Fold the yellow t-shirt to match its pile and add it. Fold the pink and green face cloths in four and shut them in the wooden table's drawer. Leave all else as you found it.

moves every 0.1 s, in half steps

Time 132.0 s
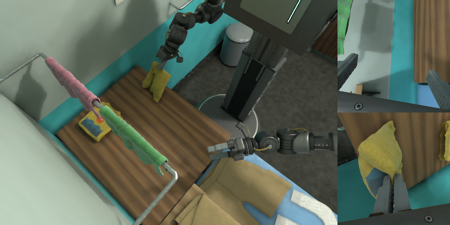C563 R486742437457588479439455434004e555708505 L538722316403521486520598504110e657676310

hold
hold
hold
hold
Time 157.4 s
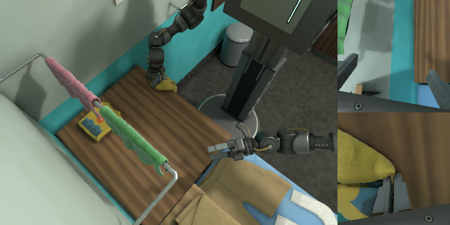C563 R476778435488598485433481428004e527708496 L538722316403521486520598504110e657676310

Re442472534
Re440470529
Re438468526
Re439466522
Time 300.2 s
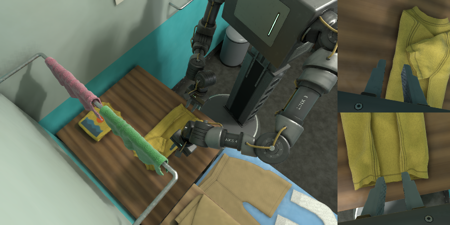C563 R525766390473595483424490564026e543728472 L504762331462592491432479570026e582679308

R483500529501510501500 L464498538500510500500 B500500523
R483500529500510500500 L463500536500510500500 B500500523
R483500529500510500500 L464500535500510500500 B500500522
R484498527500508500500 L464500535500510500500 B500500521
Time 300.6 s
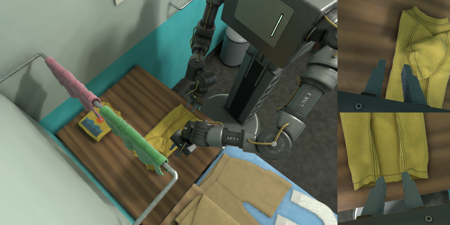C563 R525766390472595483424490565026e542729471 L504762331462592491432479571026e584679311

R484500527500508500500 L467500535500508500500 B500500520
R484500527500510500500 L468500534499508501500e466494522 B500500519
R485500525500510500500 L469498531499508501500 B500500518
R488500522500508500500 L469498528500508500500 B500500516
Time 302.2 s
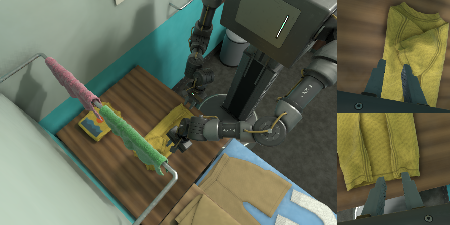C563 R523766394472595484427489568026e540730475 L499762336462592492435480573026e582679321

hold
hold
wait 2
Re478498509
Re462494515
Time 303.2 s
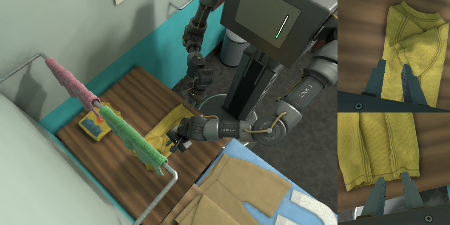C563 R523766394471595484427489568026e530728478 L499762336462592492435480573026e582679322

Re463490501
R499500501501496501508e469490501 L504498502499504499508
R498504504505486503500e487496501 L516496512492514497500
R497508505511478503500 L530494521486524496500
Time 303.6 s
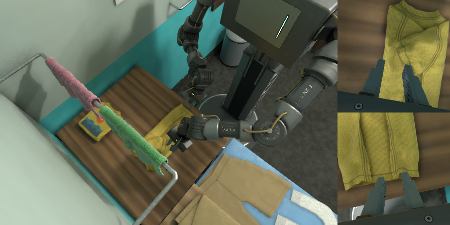C563 R522766394471595485424487564029e524727478 L501762337463592491438482577035e582678321

R495508507511474503500 L537492526485528495500
R495506507512472505500 L536492525486528494500
R495506507512472505500 L533496524486526494500
R494506505512472505500 L530496527485528495500
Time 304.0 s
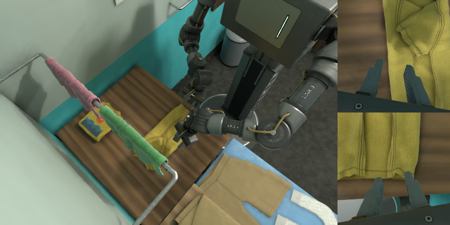C563 R522768396471595488414480546034e526727478 L508761342464593489455493589034e584677318

R494506508512472505500 L530496527483528493500
R495506507512472505500 L531496526483528493500e492488500
R495506507512472505500 L531498529486528494500
R494506505512472505500 L530500527486528494500
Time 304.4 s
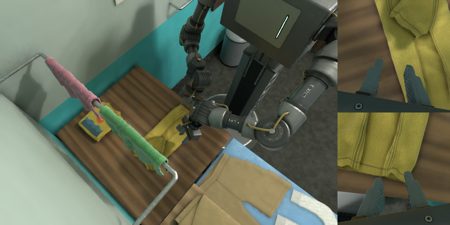C563 R520769397470595490407473525034e527728479 L515760348465593485474506596034e583675318

R494506505512472505500 L527500527485528495500
R495506507512472505500 L527500527483528493500
R495504507512472505500 L528498528483528493500
R494504505511472503500 L528500528488528495500
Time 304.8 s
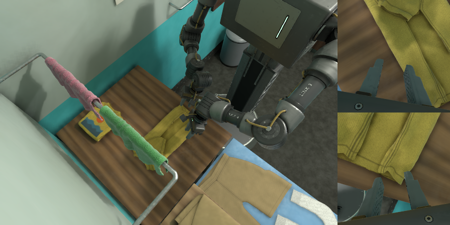C563 R519770399468595493405468503034e527728479 L521760353465592482495518598034e581675319

R496504504507472499500 L524502530496528498500
R497506503504472496500 L524504530501528499500e512498489
R499506501503470495500 L524506532504528502500e518498484
R499504501503470495500 L524510532507528502500
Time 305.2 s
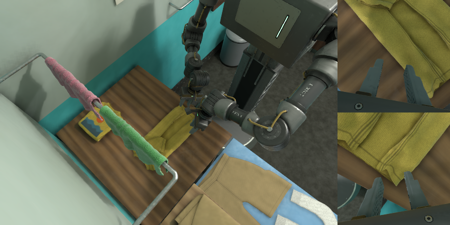C563 R518772399472596490406471481034e531728481 L526760360462592488516519597034e583675318

R497504503503470495500 L522514534507528502500
R499504501503470495500 L522516534506528500500
R499504501502470493500 L521518535504530502500
R499502501502470493500 L521520535505530503500
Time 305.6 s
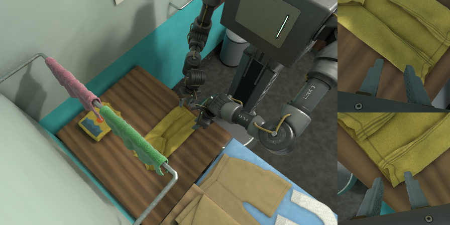C563 R518773399480597487412476460034e541730482 L531764367460592500536515592034e588677315

R498504504503470495500 L521524535507528502500
R498504504503470495500 L518524535507528502500e513510496
R497504503503470495500 L517526533504528502500
R497502503503470495500 L517526533504528502500
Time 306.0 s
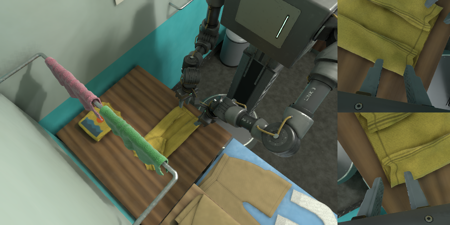C563 R518773400487598485422481441034e552731478 L535769374461591512554513583034e591680314

R497502503503470495500 L518528535507528502500
R500504503502474496500 L517526531507526502500
R500502500501484499500 L510514518
R499500501 L503504506500504500500
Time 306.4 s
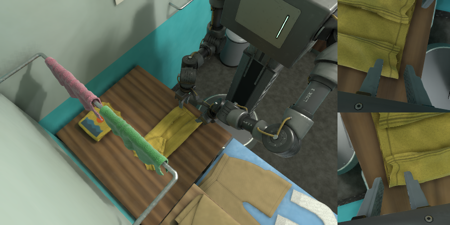C563 R517774400493599485433484427034e560730473 L538774380462590522567510573034e593683315

hold
hold
R500508500501502499500 L500506500
R499514499503502497500 L500514500
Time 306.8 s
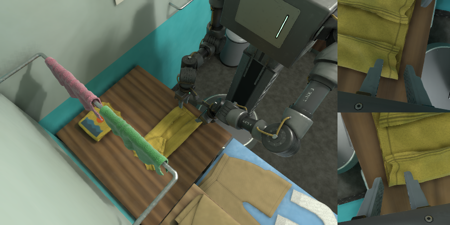C563 R517775401494599485433485427034e560730473 L538774380463590521567511573034e593683316

R497518497503500497500 L499518501
R496518498503500497500 L497516500
R497520500504500496500 L497516500500502500500
R500518500 L499514501
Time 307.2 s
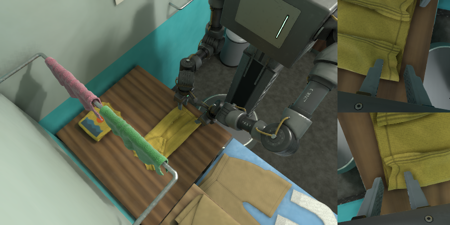C563 R516779401496599488432489427034e558731471 L537778380463590522568510573034e593686317

R500510500501500499500 L499508501
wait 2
L500500500
hold
R500502497 L500502500
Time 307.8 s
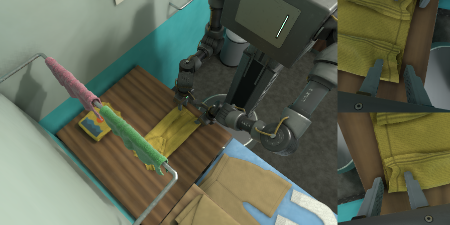C563 R516780401497599489432489427034e557731471 L537779381463590522568510573034e593686317

R500504497 L499504501
R500506500
L499504501
R500504500 L499504501
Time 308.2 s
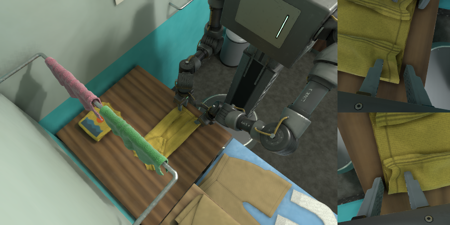C563 R516781400497599489432489427034e556731472 L537780381463590522568510573034e593687318

R500506500 L499504501
R500506500 L497504500
R500506500
L499502501
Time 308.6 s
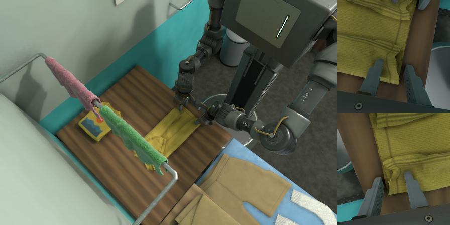C563 R516781400496599489432489427034e556731472 L537781381463590522568510573034e593687318

hold
hold
R500506500500500500490 L499502501500500500490
hold
hold
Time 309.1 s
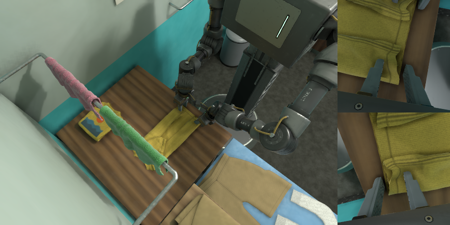C563 R517782400497599490433490427025e555731472 L537781381463590522568510573025e593687318

R499504499
hold
L497502500
L497504500
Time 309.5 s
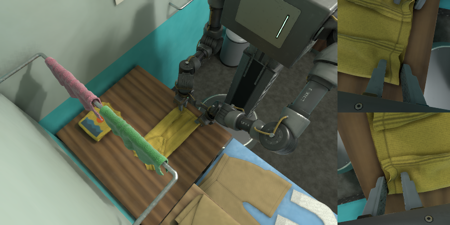C563 R516782400496599489432489427024e555731472 L537781381463590522568510573025e593687318

R499506501
hold
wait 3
R499506501500500500490 L497504500500500500490
hold
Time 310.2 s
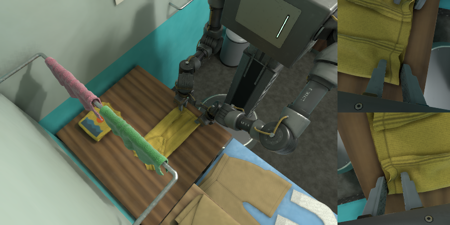C563 R516782400496599489433489427024e555731472 L537781381463590522568510573018e593687319

hold
L500502500500500500497
L500504500
hold
L501504501500500500500
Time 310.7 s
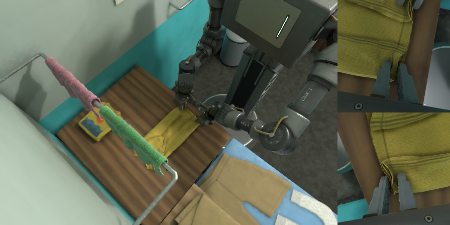C563 R516782400496599489433489427014e555731472 L536781381463590522568511573012e593687319

hold
hold
R500506503501502499493 L500504500500500500494
R500506503501502499493 L500504500501500499494
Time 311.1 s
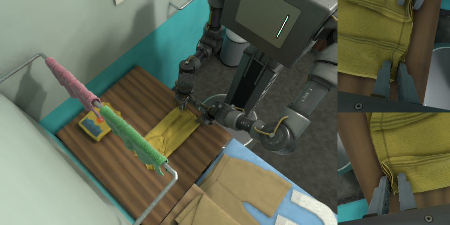C563 R516782400496599489432489428015e555731472 L536781381462590522568511573012e593688319

R500506503501500499493 L501506501501500499494
hold
L501506501
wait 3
R500506503
L501504501
hold
L501506501
hold
hold
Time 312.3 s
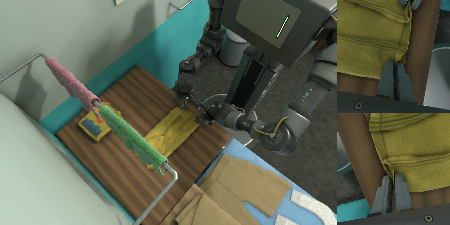C563 R516781400496599489432489427007e555731472 L536781381462590522567511573005e593688319

hold
hold
hold
R500508503
hold
R500506503
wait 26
R500508503
hold
R500506503
hold
hold
hold
R504498507497500503500 L505498506496500501500
R508488512494500505500 L509488510493500504500
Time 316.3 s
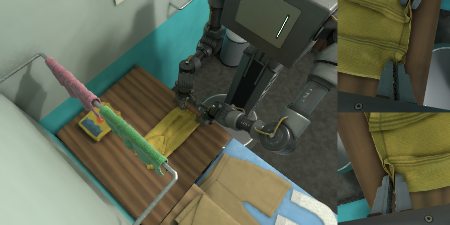C563 R517781400495599488432488427006e555731473 L536781381461590521567512573004e593688319

R508482515493500507500 L511480515491500505500
R511480515493500507495 L511478515493500507500
R511480515493500507500 L512478516493502507500
R512480516493498507500 L513480515493500507500
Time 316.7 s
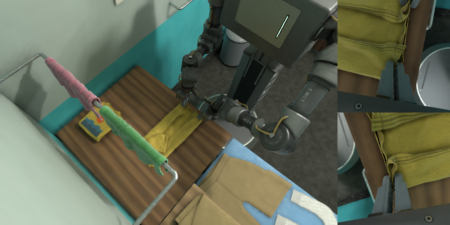C563 R518777403490598483433481428004e557731480 L539776384457589516567519572004e593688319

R513482518491498505500 L513482518493500507500
R514482522490500507500 L516482521493500507500
R516482523491500508500 L517482525491500508500
R517484525493500507500 L517484525491500508500e492508512
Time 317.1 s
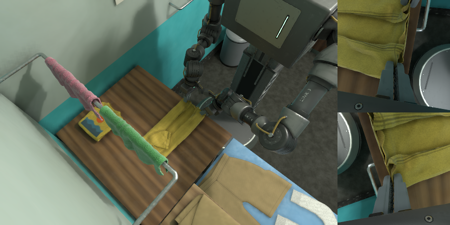C563 R522773407485596476435473429004e554730491 L542772388453587510566527571004e593689320

R517486522493500507500 L517484525493500507500e491506514
R517484519493500507500 L516484523493500507500
R513482518491500508500 L516484521493500507500
R515482516490500507500 L512482516491500508500
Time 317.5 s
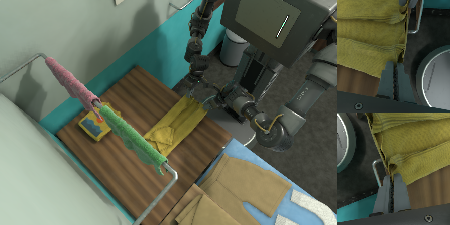C563 R525769412480594471436465431004e537726503 L545769393448585506564534569004e592691323

R511480512491498505500 L509478513491500508500
R509480510493498504500 L508476512493500507500
R509478510493500507500 L507476510493500507500
R504474510494500508500 L505474509491500508500
